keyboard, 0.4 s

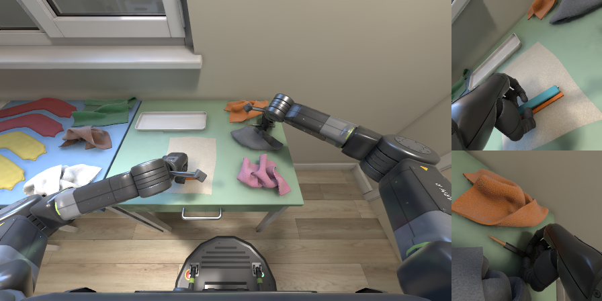R 174 535 512, 0 100 0, 16 0 99, 1, tips 17 35 106, 19 56 108, 6 45 64, -10 42 58, -22 41 52. L -148 515 259, -1 100 1, -2 1 -100, 4, tips 18 -33 106, 18 -60 108, 6 -44 65, -10 -43 57, -22 -42 52. Base. Head 0 48. Camera 1291, 0 82 58, 100 0 0

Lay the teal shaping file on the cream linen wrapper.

R> x1 L> f1 s1 x4
